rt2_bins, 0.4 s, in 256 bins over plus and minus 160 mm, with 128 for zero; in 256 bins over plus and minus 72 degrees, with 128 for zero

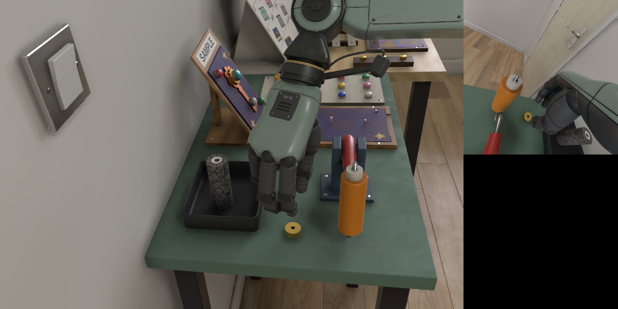R 686 35 86, -1 0 -100, 49 87 0, 32, tips 19 31 149, 30 82 150, 8 82 150, -13 48 79. Base. Camera 688 538 530, 13 -80 -58, -99 -9 -10

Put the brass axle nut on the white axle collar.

0 128 128 99 128 128 143 184 128 128 128 128 128 128 128 128 128 128 128 128 128 128 128
